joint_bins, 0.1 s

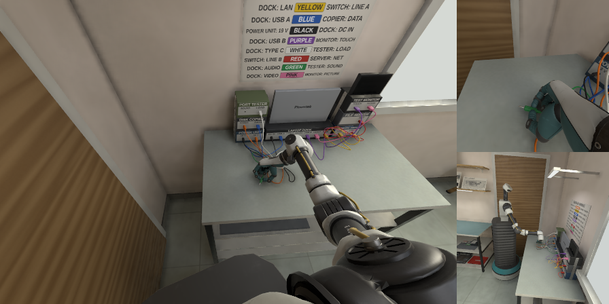R joints 22 34 66 77 -86 -42, 440 -341 812, -30 40 -87, 79 61 0, 0, tips 17 36 106, 19 56 109, 7 44 63, -10 41 57, -21 41 51. Torso joints 396. Base. Head -21 47. Camera 72 -35 1498, 63 -25 -74, -37 -93 0

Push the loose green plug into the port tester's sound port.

121 131 139 131 134 133 0 128 128 128 128 128 128 128 128 128 128 128 128 128 128 128 128 128 128 128 128 128
